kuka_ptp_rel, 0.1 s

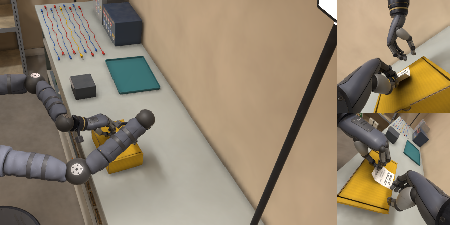R joints 81 40 -53 56 97 -92 -56, 643 -295 128, -1 -2 -100, 32 95 -2, 22, tips 15 28 124, 21 65 125, 4 65 126, -12 66 121, -28 68 109. L joints 83 -11 -89 82 15 -85 86, 582 -209 113, 52 -8 -85, -84 12 -52, 0, tips 15 -42 123, 21 -53 124, 4 -54 123, -12 -51 121, -28 -53 109. Torso joints 614. Base. Camera -3 -1273 1260, 50 59 -64, 81 -57 10

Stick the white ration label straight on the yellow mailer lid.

R: GRIP(21.7)
L: PTP_REL {A1 -0.01, A2 0.07, A3 0.01, A4 0.08, A5 0.00, A6 0.00, A7 0.01}
